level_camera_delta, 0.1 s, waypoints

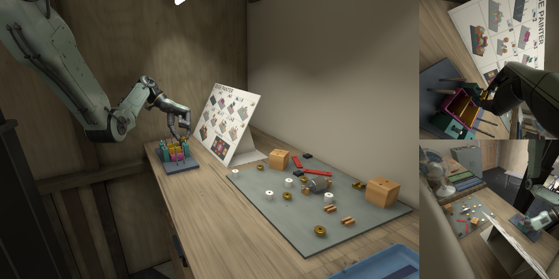R -136 350 950, 17 83 -53, 92 6 39, 9, tips 20 36 149, 21 73 150, 8 54 75, -13 52 67. Base. Camera 1277, -2 37 93, 100 7 0

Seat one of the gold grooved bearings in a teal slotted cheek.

R500504500500501500491t501511497i502489497m500499501r500498500 B500500500
